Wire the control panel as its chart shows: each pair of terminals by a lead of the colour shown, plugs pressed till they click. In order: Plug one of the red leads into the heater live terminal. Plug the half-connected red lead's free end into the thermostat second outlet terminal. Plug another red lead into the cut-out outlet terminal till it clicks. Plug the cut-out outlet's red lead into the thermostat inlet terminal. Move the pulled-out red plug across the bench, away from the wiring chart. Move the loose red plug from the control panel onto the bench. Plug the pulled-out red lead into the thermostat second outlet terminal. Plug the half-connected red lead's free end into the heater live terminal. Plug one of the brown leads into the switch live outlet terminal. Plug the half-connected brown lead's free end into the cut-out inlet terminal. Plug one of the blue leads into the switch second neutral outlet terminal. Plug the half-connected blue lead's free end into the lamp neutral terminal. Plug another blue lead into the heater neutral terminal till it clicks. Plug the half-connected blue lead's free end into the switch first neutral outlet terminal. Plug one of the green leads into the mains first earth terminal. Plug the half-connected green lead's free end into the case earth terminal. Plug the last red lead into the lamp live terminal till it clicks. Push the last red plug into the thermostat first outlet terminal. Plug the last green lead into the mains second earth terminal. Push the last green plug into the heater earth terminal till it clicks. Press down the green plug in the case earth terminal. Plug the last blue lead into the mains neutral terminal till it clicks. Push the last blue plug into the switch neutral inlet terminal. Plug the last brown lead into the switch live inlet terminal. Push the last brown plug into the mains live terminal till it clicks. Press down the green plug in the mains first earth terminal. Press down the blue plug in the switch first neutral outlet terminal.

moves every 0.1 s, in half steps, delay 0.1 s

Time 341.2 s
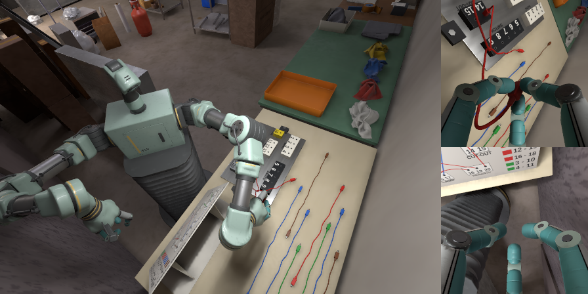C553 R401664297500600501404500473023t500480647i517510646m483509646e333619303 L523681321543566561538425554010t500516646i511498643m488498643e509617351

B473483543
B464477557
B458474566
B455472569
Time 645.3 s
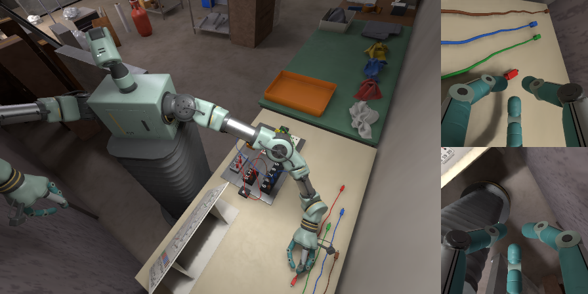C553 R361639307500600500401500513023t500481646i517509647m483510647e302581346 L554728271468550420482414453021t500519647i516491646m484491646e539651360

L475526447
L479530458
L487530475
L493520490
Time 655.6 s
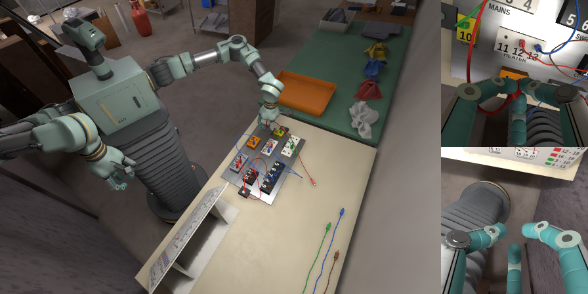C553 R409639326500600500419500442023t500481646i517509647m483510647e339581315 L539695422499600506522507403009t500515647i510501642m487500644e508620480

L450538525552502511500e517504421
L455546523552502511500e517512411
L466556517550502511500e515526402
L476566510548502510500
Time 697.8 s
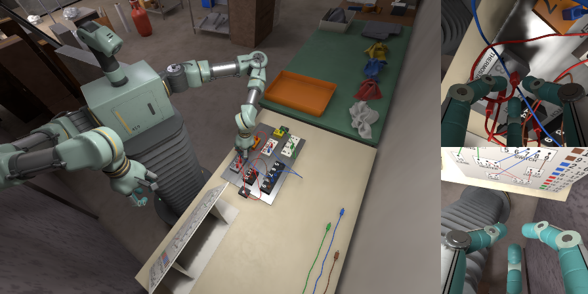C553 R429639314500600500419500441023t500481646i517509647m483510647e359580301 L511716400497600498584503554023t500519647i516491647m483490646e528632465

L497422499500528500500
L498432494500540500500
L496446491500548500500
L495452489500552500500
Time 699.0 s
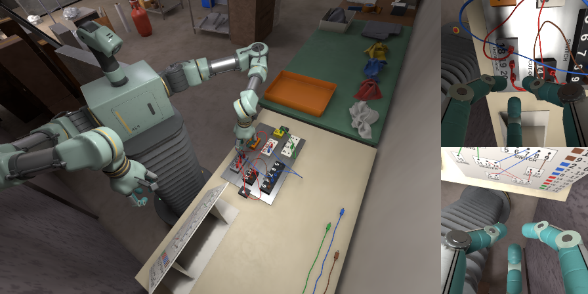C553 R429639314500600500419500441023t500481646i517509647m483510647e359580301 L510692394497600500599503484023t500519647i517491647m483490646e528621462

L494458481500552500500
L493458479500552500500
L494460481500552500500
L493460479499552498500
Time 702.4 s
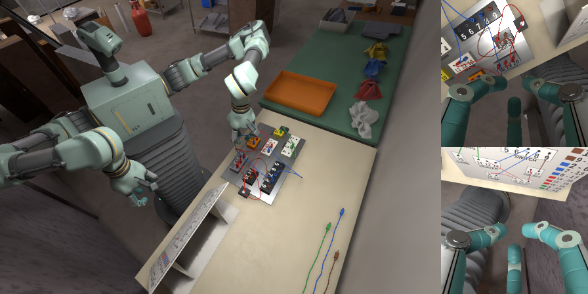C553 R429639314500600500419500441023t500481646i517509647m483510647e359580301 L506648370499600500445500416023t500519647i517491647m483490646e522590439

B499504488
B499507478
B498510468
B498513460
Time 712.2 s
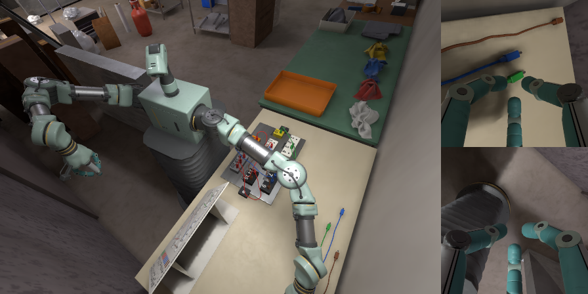C553 R358664351500600500413500549023t500481646i517509647m483510647e318606409 L539728231478574437477433429022t500518647i517491647m483490646e547657334

L480532463504498496500
L483534473
L491530486
L496518498
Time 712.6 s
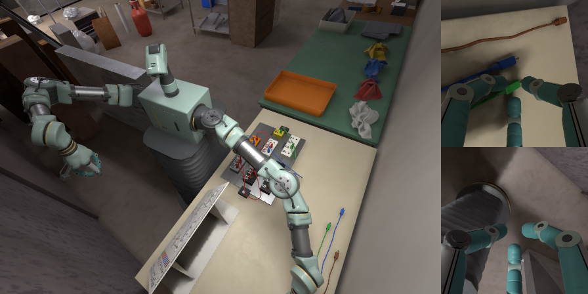C553 R358664350500600500413500549023t500481646i517509647m483510647e318606409 L536733225479576438477435428022t500518647i517491647m483490646e539661327

hold
L498504504m500498501
Li501497501
Lm501497502
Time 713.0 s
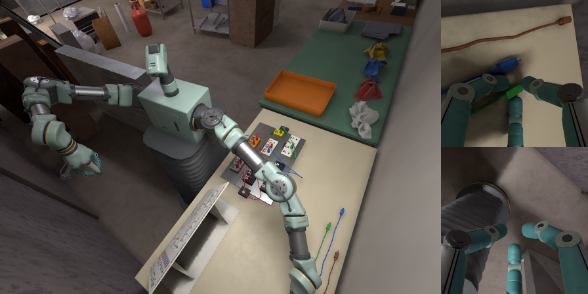C553 R358664351500600500413500549023t500481646i517509647m483510647e318606409 L536735225480576438477435428020t500518647i516493646m483493645e537663326

Li501496502
Lt500497500i486506494m514506494
Li485507492m517506491
Li487505494m514505492
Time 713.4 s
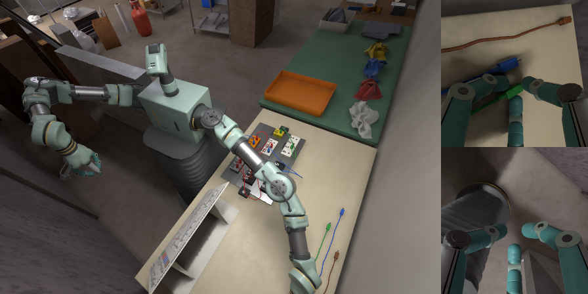C553 R358664351500600500413500549023t500481646i517509647m483510647e318606409 L536735225480576438477435428016t500518647i514494645m486494645e537663326

Li490500496m512501494
Lt500498500
hold
Lt500497500
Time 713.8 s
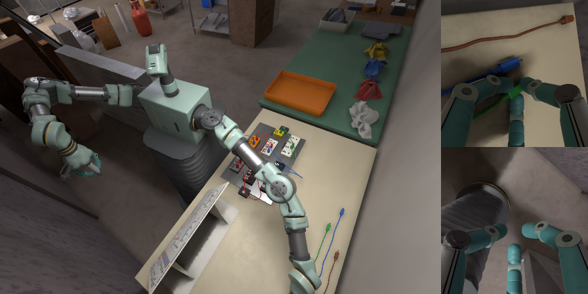C553 R358664350500600500413500549023t500481646i517509647m483510647e318606409 L536736224480576438477435428011t500516647i512497644m489497644e537663326

hold
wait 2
Lt500501499i484506490m516506490
Lt500502498
Lt500502497
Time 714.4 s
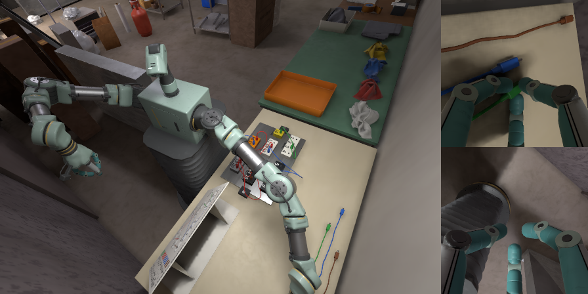C553 R358664350500600500413500549023t500481646i517509647m483510647e318606409 L536735225480576438477435428010t500515647i512496644m488497644e537663326

Lt500500497i485504492m517503491
Lt500498498
Lt500495500
Lt500493502
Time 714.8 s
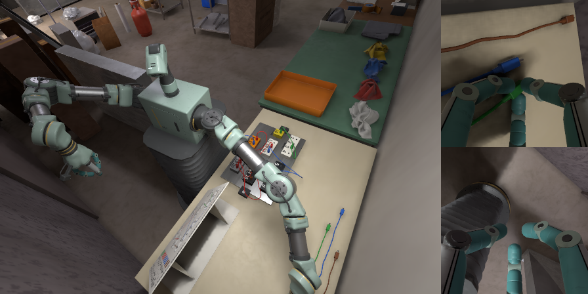C553 R358664350500600500413500549023t500481646i517509647m483510647e318606409 L536736225480576438477435428010t500517644i511498643m488500643e537663326

hold
Lt500501501
hold
Lt500504500
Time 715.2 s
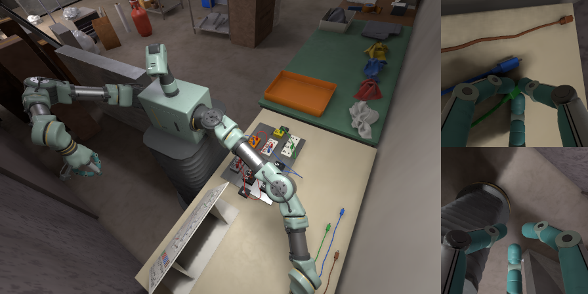C553 R358664351500600500413500549023t500481646i517509647m483510647e318606409 L536735225480576438477435428009t500514647i511498643m488499643e537663326

Lt500503500
hold
Lt500500499
L498488504
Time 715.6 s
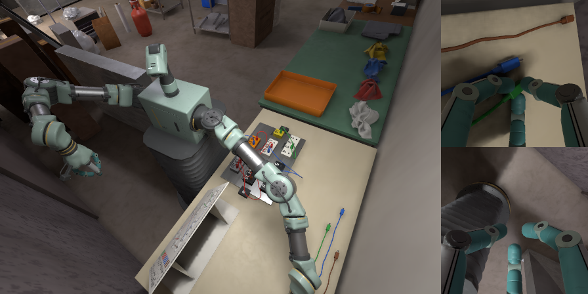C553 R358664350500600500413500549023t500481646i517509647m483510647e318606409 L536736225480576438477435427011t500518647i511498643m489499643e537663326

L498476504
L500456504
L498436504
L498422504e514456507
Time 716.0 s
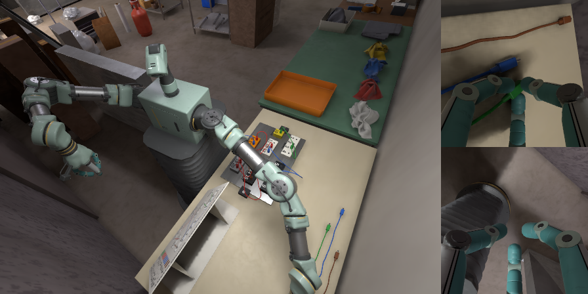C553 R358664350500600500413500549023t500481646i517509647m483510647e318606409 L536733225480576438477435428011t500517646i511498643m489499643e538661326

L500418504
L498424504
L500438504
L500454504
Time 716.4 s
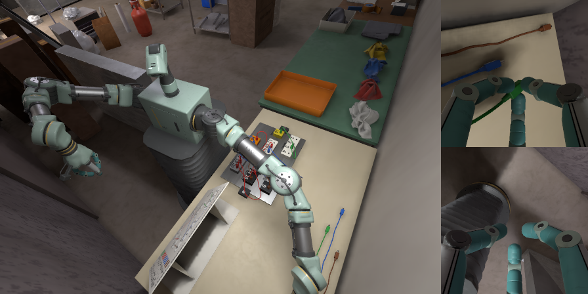C553 R358664351500600500413500549023t500481646i517509647m483510647e318606409 L536721224480576438477435428011t500517646i511498643m489499643e542654329

hold
hold
hold
hold
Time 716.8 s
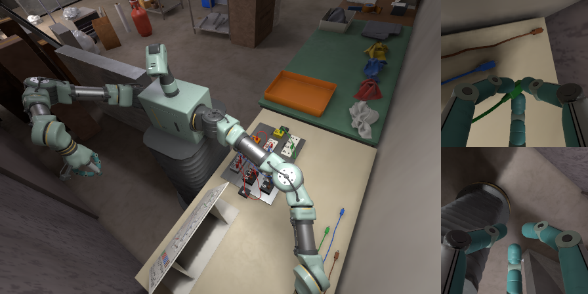C553 R358664350500600500413500549023t500481646i517509647m483510647e318606409 L536717224480576438477435427011t500517646i511498643m489499643e542652329

hold
B495499503
B487496507
B477492513
B468489518
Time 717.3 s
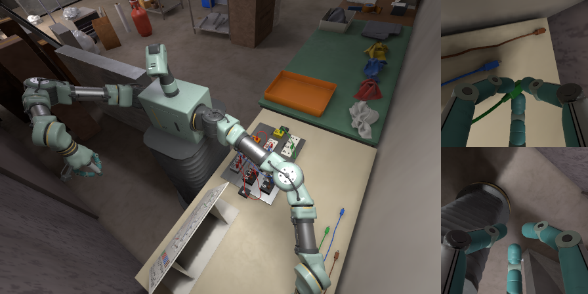C553 R359665351500600500412500548023t500481646i517509647m483510647e318606410 L538718226481576439477436427011t500517646i511498643m489499643e544652332

B459487523
B451484527
B445481531
B439479535
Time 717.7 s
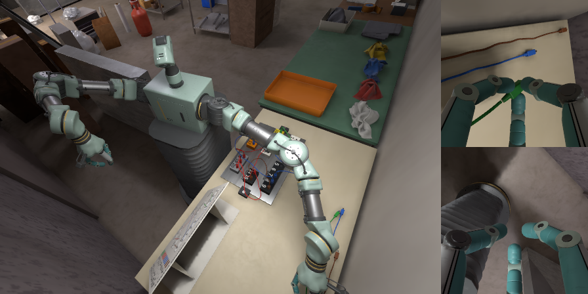C553 R369664366500600500409500542023t500481646i517509647m483510647e324606423 L557717255485576437483435426011t500517646i511498643m489499643e556652365

B435478537
B432477539
B431476540
B431476540
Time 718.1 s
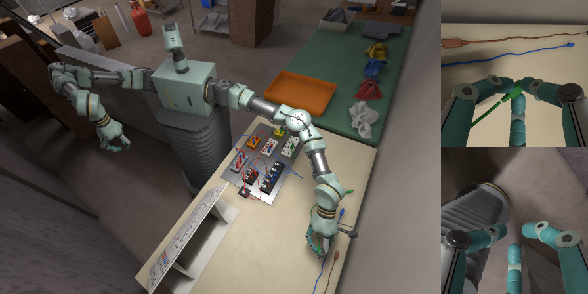C553 R381664387500600500405500532023t500481646i517509647m483510647e330606439 L579717296492576436491435424011t500517646i511498643m489499643e567652406

B432476539
B435477537
B439479535
B445481531
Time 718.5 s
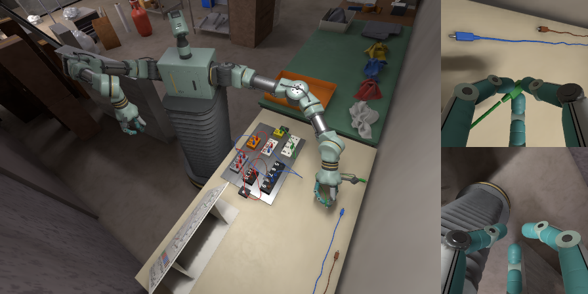C553 R389664407500600500403500522023t500481646i517509647m483510647e334606451 L596717336498576435498435424011t500517646i511498643m489499643e572652438

B451484528
B459486523
B467489519
B476492513
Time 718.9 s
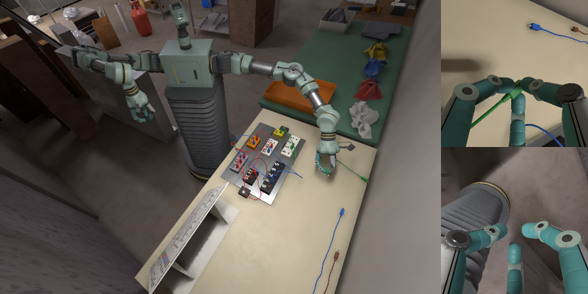C553 R395664425500600500401500514023t500481646i517509647m483510647e336606464 L606717371504576435504435424011t500517646i511498643m489499643e574653470

B486496508
hold
hold
L498498499
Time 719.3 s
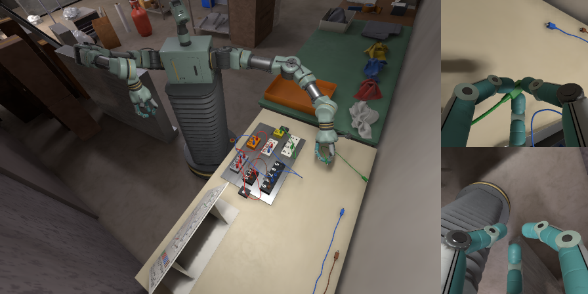C553 R396664431500600500401500512023t500481646i517509647m483510647e337606468 L609716383505576435506435424011t500517646i511498643m489499643e574653480

hold
hold
hold
hold
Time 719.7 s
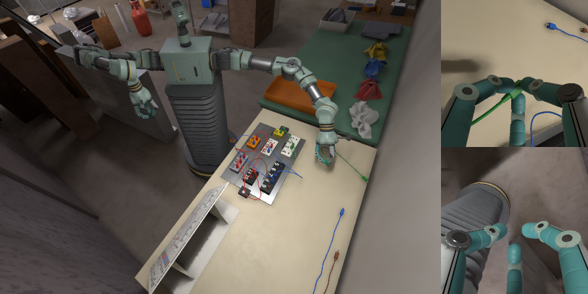C553 R396664430500600500401500512023t500481646i517509647m483510647e337606468 L609717382505576435506435424011t500517646i511498643m489499643e575652481

hold
hold
hold
hold
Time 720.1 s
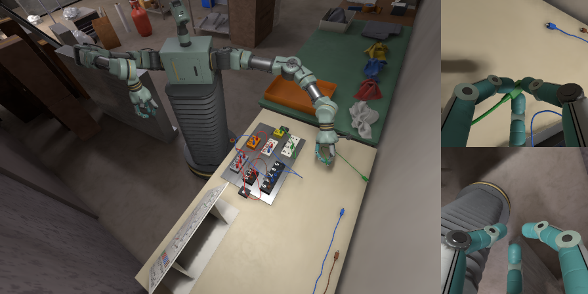C553 R396664430500600500401500512023t500481646i517509647m483510647e337606468 L609717382505576435506435424011t500517646i511498643m489499643e575652481

hold
hold
hold
hold
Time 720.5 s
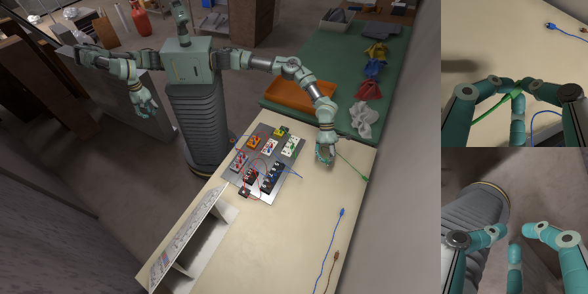C553 R396664430500600500401500512023t500481646i517509647m483510647e337606468 L609717382505576435506435424011t500517646i511498643m489499643e575652481

hold
hold
hold
hold
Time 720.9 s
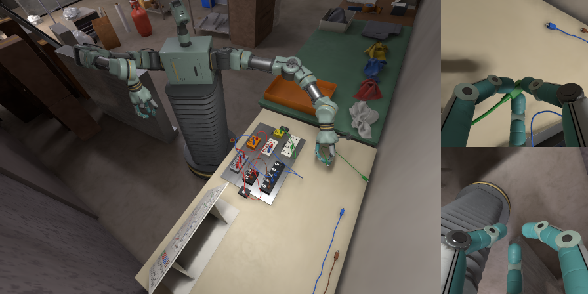C553 R396664430500600500401500512023t500481646i517509647m483510647e337606468 L609717382505576435506435424011t500517646i511498643m489499643e575652481

hold
hold
hold
L488482508502500501500
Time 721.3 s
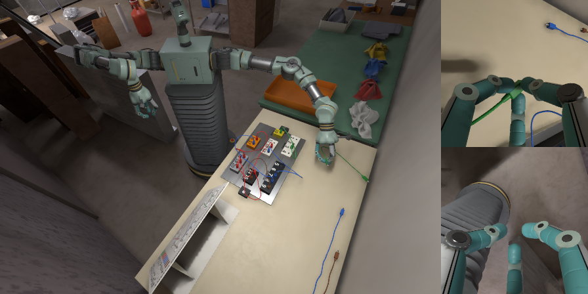C553 R396664430500600500401500512023t500481646i517509647m483510647e337606468 L609717382505576435506435424011t500517646i511498643m489499643e575652481

L476466513506502501500
L465446519517508501500
L459436523530514501500e492468483
L456432524541520501500e480468458
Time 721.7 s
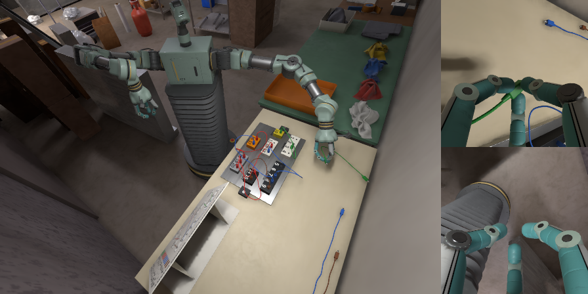C553 R397664430500600500401500512023t500481646i517509647m483510647e337606468 L606712384503579439505439421011t500517646i511498643m489499643e575649483

L452432522547522500500e470468446
L449438525547524500500e465462442
L444444527546526497500e464462439
L442454530544528496500
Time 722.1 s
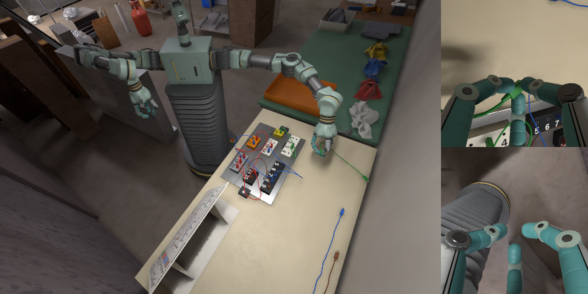C553 R396664430500600500401500512023t500481646i517509647m483510647e337606468 L600704387498590456496456410011t500517646i511498643m489499643e573645478

L439462531543530493500
L439470531541532493500e464476448
L437476530542534491500
L439482531538536489500
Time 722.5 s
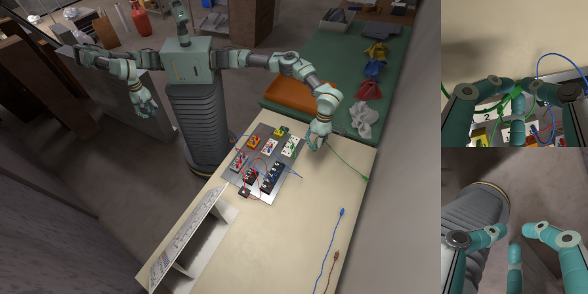C553 R396664430500600500401500512023t500481646i517509647m483510647e337606468 L591698392496598479480478404011t500517646i511498643m489499643e568639471

L440488529536536488500e470486460
L443492528535538487500
L445496528533540487500
L448498527529542485500e479494475
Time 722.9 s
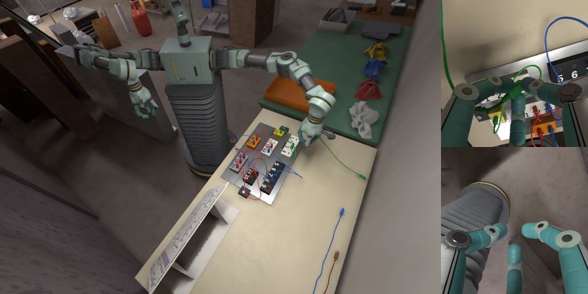C553 R396664430500600500401500512023t500481646i517509647m483510647e337606468 L582697396500600499461499408011t500517646i511498643m489499643e564637466

L450500527527542484500
L452502526523542484500
L454504523521544483500
L459508523518544484500e491498487
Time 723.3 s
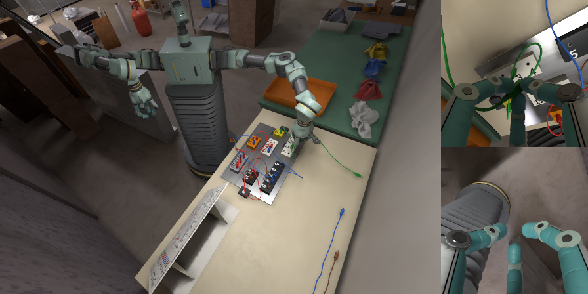C553 R396664430500600500401500512023t500481646i517509647m483510647e337606468 L575697401510599513442516420011t500517646i511498643m489499643e562635464

L462510520517546483500e493504490
L465514519517546483500
L468516516514548484500
L473518516512548484500
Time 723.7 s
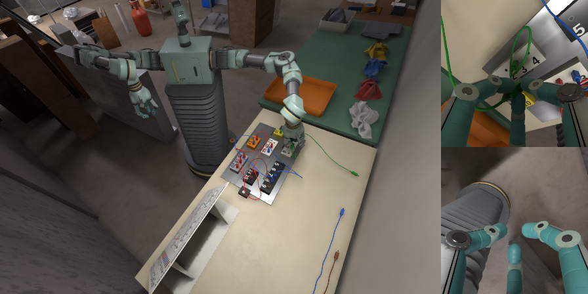C553 R396664430500600500401500512023t500481646i517509647m483510647e337606468 L569699404523596519426529439011t500517646i511498643m489499643e562635463

L476520513509548485500
L481520513508548484500
L484522510505550485500
L490522508504550486500
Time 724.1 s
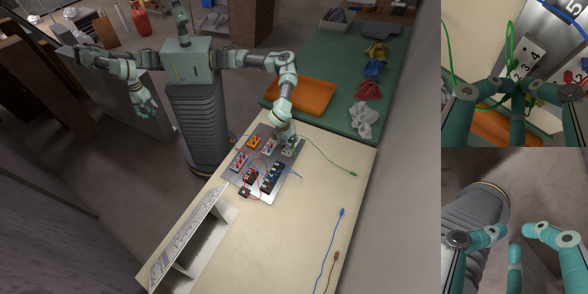C553 R396664430500600500401500512023t500481646i517509647m483510647e337606468 L565703405538591516416541465011t500517646i511498643m489499643e562634464

L492522507504550486500
L495522506501550487500
L495526506501548487500
L496538505500542491500
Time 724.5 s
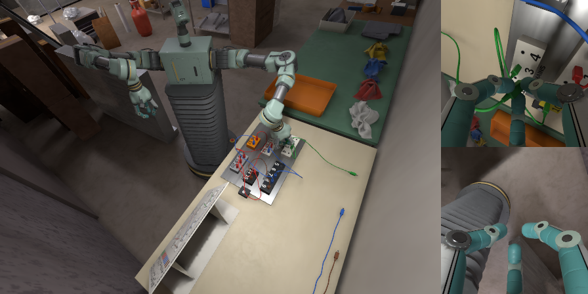C553 R396664430500600500401500512023t500481646i517509647m483510647e337606468 L565707406547588506413548489011t500517646i511498643m489499643e564635466

L496550505501532494500
L498552504
L499546502
L508530497
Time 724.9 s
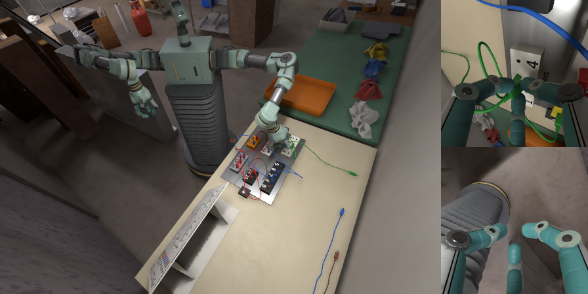C553 R396664430500600500401500512023t500481646i517509647m483510647e337606468 L565715406551586498414551504011t500517646i511498643m489499643e565639466

L515516492498502499500
L522504486
L525502485
hold
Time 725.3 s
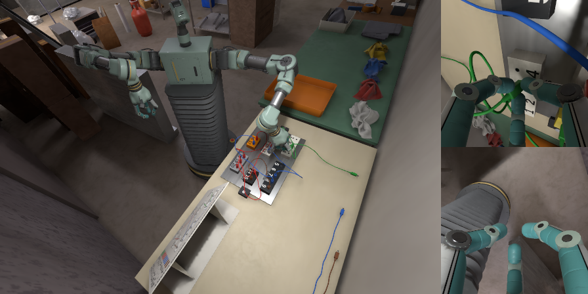C553 R396664430500600500401500512023t500481646i517509647m483510647e337606468 L567718405551586497414551505011t500517646i511498643m489499643e565641466

L509498495
L503496499
hold
hold
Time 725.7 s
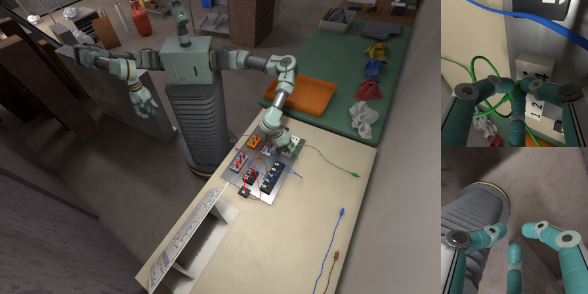C553 R396664430500600500401500512023t500481646i517509647m483510647e337606468 L569718403551586497414551505011t500517646i511498643m489499643e565641466

hold
hold
hold
L501496503
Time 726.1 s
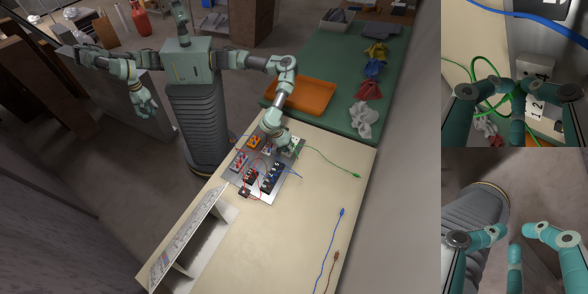C553 R396664430500600500401500512023t500481646i517509647m483510647e337606468 L569718403551586497414551505011t500517646i511498643m489499643e565641466

hold
hold
hold
hold
L496500505496498489500
